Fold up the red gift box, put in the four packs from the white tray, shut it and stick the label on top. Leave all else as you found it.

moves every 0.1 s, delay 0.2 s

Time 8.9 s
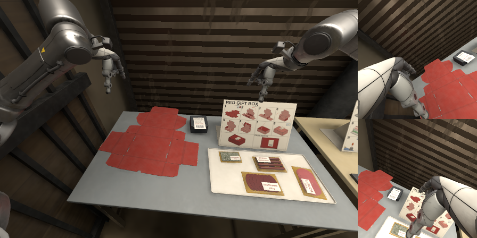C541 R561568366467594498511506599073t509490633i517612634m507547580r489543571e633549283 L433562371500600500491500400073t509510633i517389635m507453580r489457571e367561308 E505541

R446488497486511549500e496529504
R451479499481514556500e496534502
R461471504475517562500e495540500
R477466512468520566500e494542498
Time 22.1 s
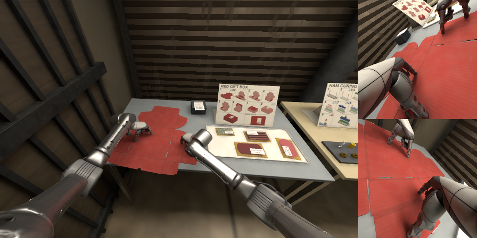C541 R504678380499600502451498587067t509491633i517603637m507547580r489543571e567631286 L434679405502600502422502437071t509510633i517395636m507453580r489457571e407620305 E505541

Ri500496500 Li500505501
Ri500498500 Lt501496501
Ri500499500 Lt501495501
Li499505501
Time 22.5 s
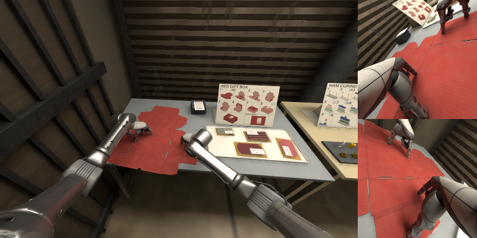C541 R504678380499600502451498587067t509492633i517604636m507547580r489543571e568631286 L434679405501600502422502437071t509511632i517394636m507453580r489457571e407620305 E505541

R500501501500500500500 L500501501500500500500
hold
L500501500
Li499502500
R501501498 Li499501500
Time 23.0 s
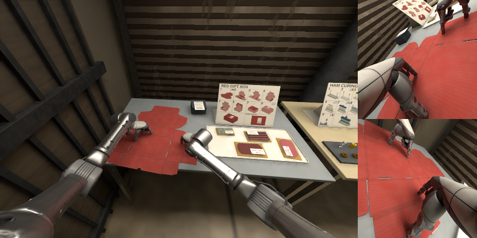C541 R504678379499600502451497587066t509492633i517602637m507547580r489543571e568631284 L434678405501600502422502438068t509508633i517397637m507453580r489457571e407620304 E505541

Ri499501500
hold
Li500501500
Ri500501499 Li500500499
Ri500502499
Ri500503499
Li500503502
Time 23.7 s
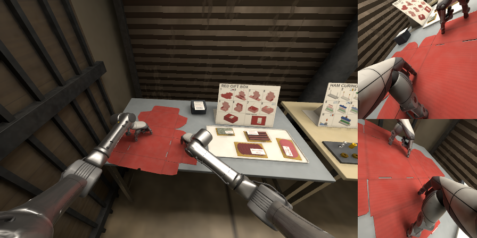C541 R504678379499600502451498587066t509493633i517603636m507547580r489543571e568631284 L434678404501600502422502438067t509507633i516396636m507453580r489457571e407620303 E505541

Ri500501500 Li500505502
Ri500499500 Li500503501
Li500501500
Li500500499
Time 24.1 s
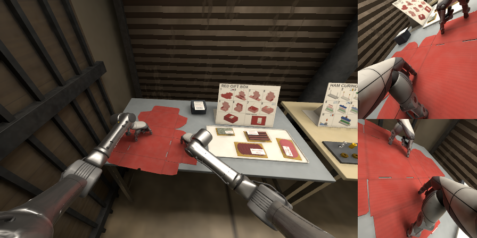C541 R505678379499600502451498587067t509493633i517605636m507547580r489543571e568631284 L434678404501600502422502437067t509507633i516397637m507453580r489457571e407620303 E505541

Ri500498501 Li500499500
Li500499500
Ri500497501
hold
